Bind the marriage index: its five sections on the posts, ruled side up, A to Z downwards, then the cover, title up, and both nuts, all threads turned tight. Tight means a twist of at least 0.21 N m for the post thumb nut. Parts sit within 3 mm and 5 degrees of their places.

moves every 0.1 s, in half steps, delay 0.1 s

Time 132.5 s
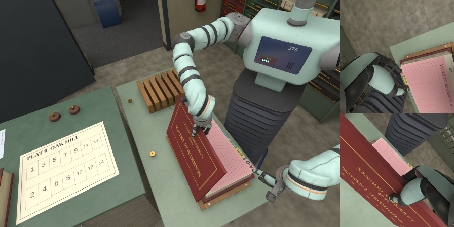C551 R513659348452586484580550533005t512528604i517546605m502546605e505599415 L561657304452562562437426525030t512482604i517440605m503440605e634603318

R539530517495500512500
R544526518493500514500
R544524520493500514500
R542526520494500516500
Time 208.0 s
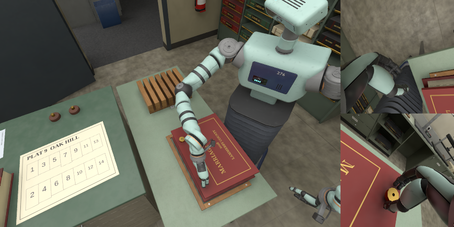C551 R518705319500600500514500401039t512512605i517563605m504563605e503662415 L597682296451561562438426525030t512482604i517440605m503440605e668623311

R513494501t500503500
R524494496t501503500
R524496488t502504500
R516498480t501505500
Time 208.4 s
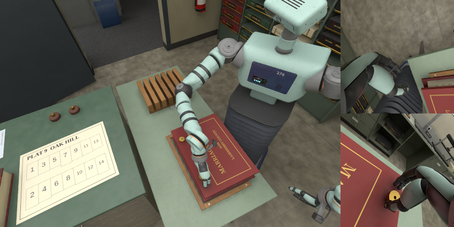C551 R521705319500600500514500401037t512513605i517563605m504563605e504662414 L597682296451561562438426525030t512482604i517440605m503440605e669623311

R506498474
R494496475t499506499
R485496481t498506499
R476498487t496505499
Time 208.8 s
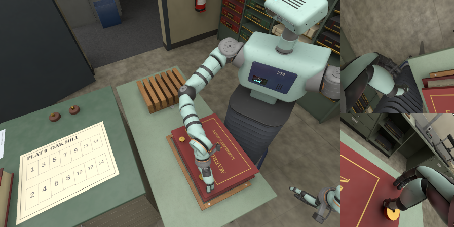C551 R522705313500600501514501401036t517515605i517563605m504563605e508661409 L597682296451561562438426525030t512482604i517440605m503440605e668623311

R468498498t494503499
R467498510t493500500
R474498521t493496500
R482498529t494493501
